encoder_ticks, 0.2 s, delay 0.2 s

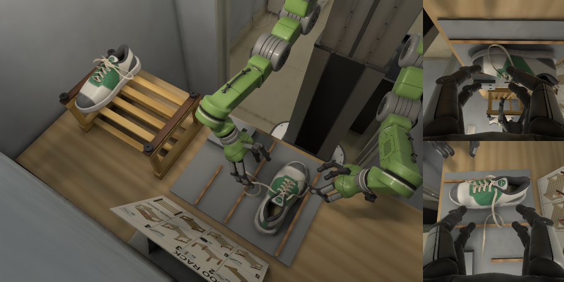R joints 4 -17 87 34 82 -128 51, 507 -80 155, 1 57 -82, 100 -1 0, 89, tips 19 -56 150, 18 49 151, -18 44 152, -18 -45 152. L joints 9 -23 57 82 107 -158 -104, 422 109 132, -1 -56 -83, 100 -2 0, 43, tips 18 29 146, 18 -29 146, -18 -31 147, -18 38 146. Torso joints 748. Base. Camera 880 50 1024, -39 -30 -87, -55 84 -4
2088,1849,3035,2434,2977,589,2632,89,19,-56,150,18,49,151,-18,44,152,-18,-45,152,2147,1781,2701,2978,3265,252,865,43,18,29,146,18,-29,146,-18,-31,147,-18,38,146,748,0,0,2048

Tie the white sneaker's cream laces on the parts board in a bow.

2088,1849,3035,2433,2977,588,2632,64,19,-40,148,18,38,150,-18,31,149,-18,-31,150,2147,1781,2701,2978,3265,252,865,42,18,29,146,18,-29,146,-18,-31,147,-18,38,147,748,0,0,2048
